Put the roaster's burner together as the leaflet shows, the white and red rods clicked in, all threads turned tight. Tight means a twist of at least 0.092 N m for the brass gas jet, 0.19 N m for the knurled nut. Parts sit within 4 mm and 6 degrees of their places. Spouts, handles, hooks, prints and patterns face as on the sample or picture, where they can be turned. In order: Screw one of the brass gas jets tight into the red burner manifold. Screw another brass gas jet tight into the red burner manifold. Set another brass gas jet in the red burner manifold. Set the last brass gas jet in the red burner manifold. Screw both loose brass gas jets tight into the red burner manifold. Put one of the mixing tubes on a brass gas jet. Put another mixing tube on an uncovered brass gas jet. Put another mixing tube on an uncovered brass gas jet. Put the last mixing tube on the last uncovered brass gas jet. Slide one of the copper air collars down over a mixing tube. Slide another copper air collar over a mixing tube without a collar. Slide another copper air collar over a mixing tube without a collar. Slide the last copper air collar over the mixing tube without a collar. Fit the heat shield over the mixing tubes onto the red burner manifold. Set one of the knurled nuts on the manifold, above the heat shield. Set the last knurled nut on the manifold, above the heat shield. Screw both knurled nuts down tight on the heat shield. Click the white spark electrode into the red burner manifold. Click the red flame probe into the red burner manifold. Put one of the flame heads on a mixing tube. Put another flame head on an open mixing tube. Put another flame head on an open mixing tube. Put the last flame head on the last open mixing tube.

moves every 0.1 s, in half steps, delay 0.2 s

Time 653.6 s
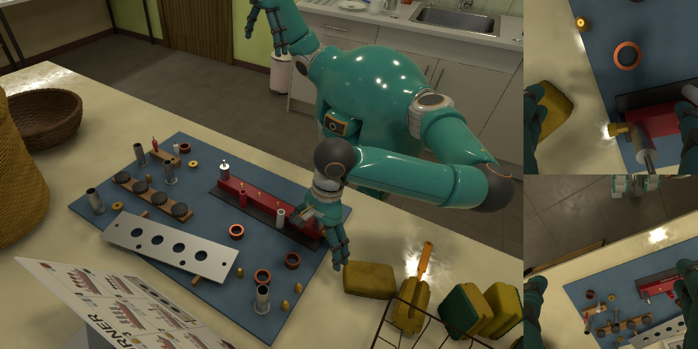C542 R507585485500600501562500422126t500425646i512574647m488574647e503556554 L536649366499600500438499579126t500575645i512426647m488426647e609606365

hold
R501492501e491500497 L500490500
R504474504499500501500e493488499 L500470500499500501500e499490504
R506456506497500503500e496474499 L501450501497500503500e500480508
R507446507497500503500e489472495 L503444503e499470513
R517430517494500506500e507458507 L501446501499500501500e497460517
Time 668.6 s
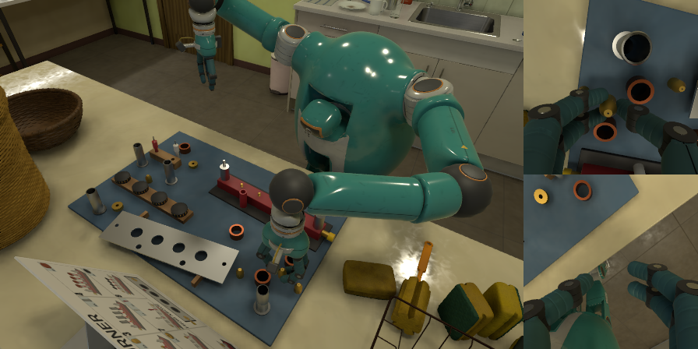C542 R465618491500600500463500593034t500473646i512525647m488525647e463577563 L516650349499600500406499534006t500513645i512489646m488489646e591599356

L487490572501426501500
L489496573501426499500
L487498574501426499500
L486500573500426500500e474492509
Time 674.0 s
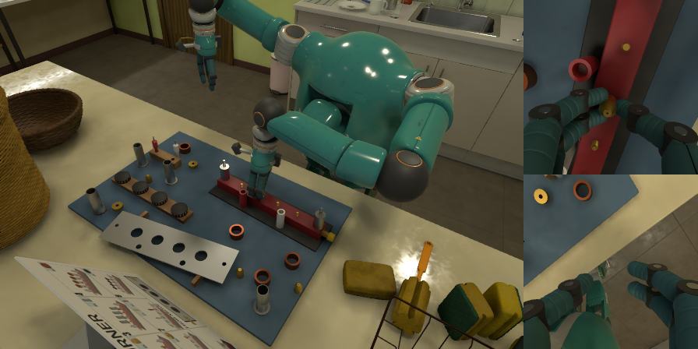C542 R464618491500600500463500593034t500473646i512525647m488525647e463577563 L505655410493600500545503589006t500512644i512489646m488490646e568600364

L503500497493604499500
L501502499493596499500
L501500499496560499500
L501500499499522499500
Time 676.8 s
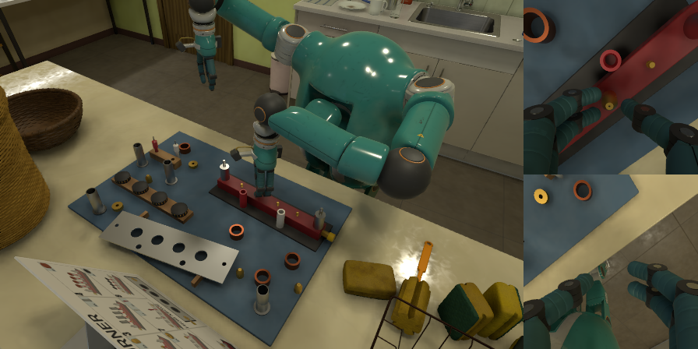C542 R465618491500600500463500593034t500473646i512525647m488525647e464577563 L504652410492600500471498596020t500519645i512482647m488482647e568598364

L497496500507396501500
L497496500507396501500
L500498500509398502500
L501498499509398502500
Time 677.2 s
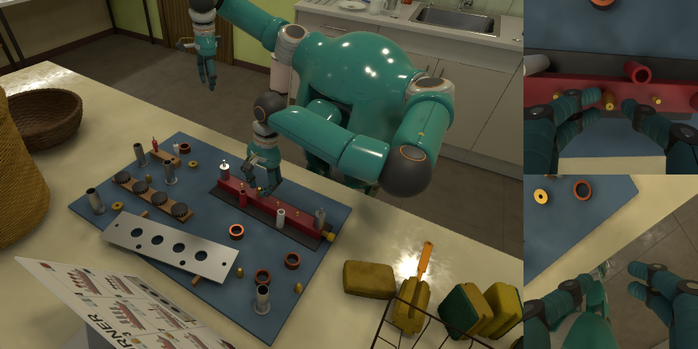C542 R464618491500600500463500593034t500473646i512525647m488525647e464577563 L504651410492600499412493547020t500519645i512482647m488482647e568597364

L500500497507396501500
L499502499508396500500
L500502500507396501500
L503502500507398501500
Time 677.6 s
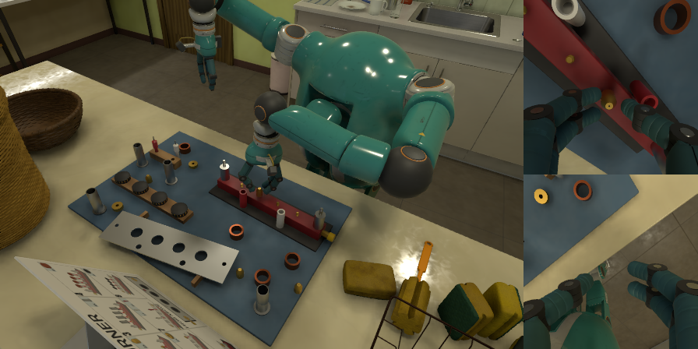C542 R465618491500600500463500593034t500473646i512525647m488525647e464577563 L504651410491600499402491480020t500519645i512482647m488482647e568597364

L503502500507398501500e503496500
L501504499509396502500
L500502500509396502500
L501504501508396500500
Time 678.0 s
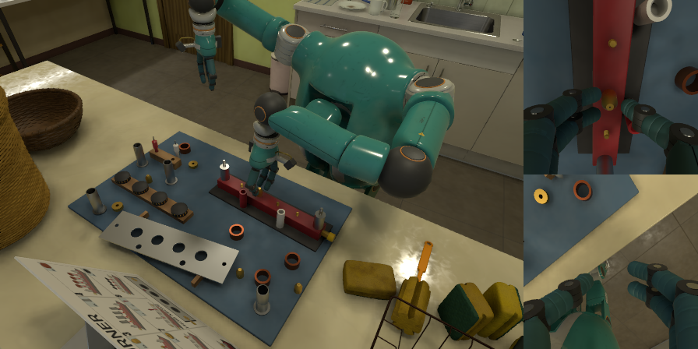C542 R465618491500600500463500593034t500473646i512525647m488525647e464577563 L504651410492600499453495412020t500519645i512482647m488482647e568597364

L500504500507402501500
L500510500506426502500
L501514501504452501500
L501510499503476500500
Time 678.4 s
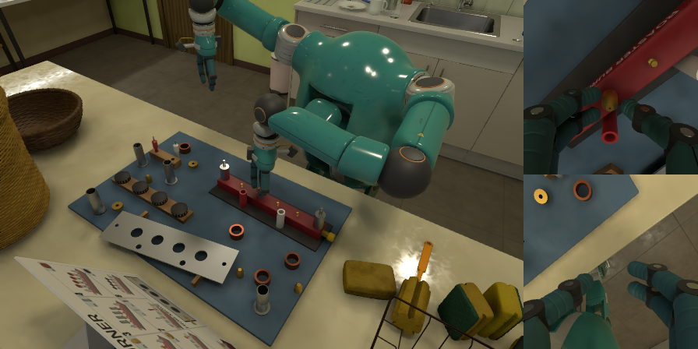C542 R464618491500600500463500593034t500473646i512525647m488525647e464577563 L504652410492600499524501403020t500519645i512482647m488482647e568597364

hold
L500500500
L499500501500500500500
hold
L500500500t500496500i500505500m500504500
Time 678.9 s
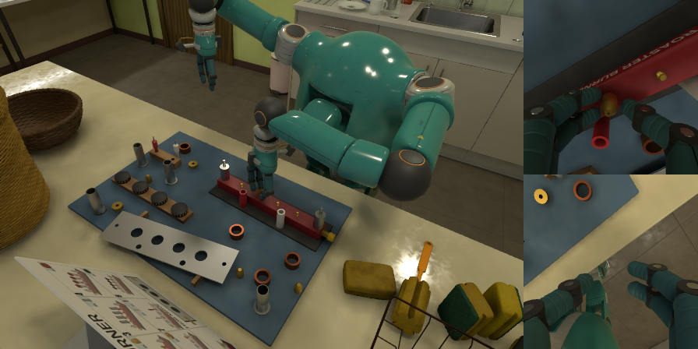C542 R465618491500600500463500593034t500473646i512525647m488525647e464577563 L505654409492600499539502408020t500519645i512482647m488482647e569599364

Lt500495500i500506500m500505500
Lm500505500
L500498500t500495500i500505500m500505500
Lt500498499i500502499m500501499
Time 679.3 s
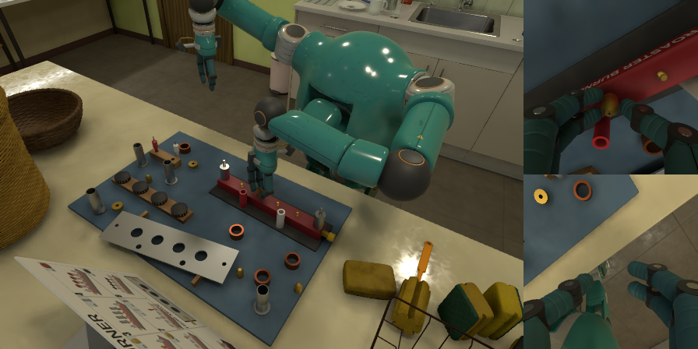C542 R464618491500600500463500593034t500473646i512525647m488525647e464577563 L505654410492600499539502408014t500516645i512486647m488485647e568599364

Lt500493497i500505498m500505498
Lt500488494i500509496m500508496
Lt500486494i500510496m500510496
L500500500500508500500t500486494i500510496m500510496
L500498500496546499500
L499498501493586499500e499490499
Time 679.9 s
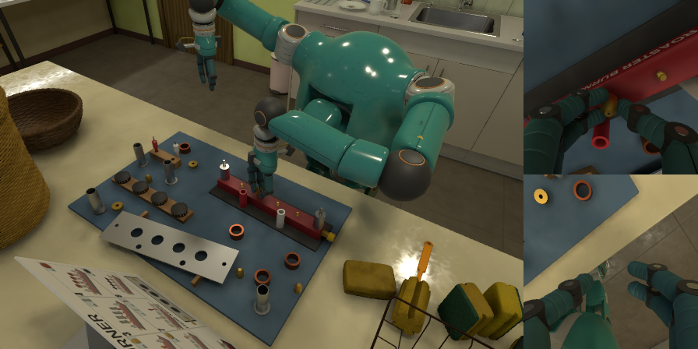C542 R465618491500600500463500593034t500473646i512525647m488525647e464577563 L505654410492600499539502408007t500513645i512490646m488489646e568599364

L499498501493606499500
L499498501493610499500t500486494
L499498501490610499500
L499500501490608499500
